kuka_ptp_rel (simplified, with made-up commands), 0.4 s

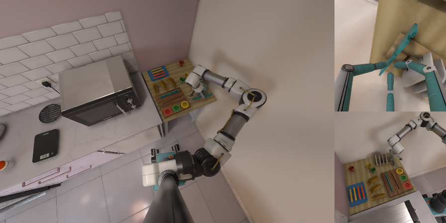R joints 121 50 -126 94 -101 93 -147, 559 -416 953, 5 -54 -84, 99 10 0, 21, tips 0 -17 199, 14 9 199, -14 9 199. Torso joints 314. Base. Camera 90 -18 1814, 38 -6 -92, -16 -99 0

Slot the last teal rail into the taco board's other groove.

PTP_REL {A1 -2.09, A2 -0.24, A3 -0.28, A4 -0.11, A5 -1.05, A6 -1.60, A7 1.23}
GRIP(20.7)
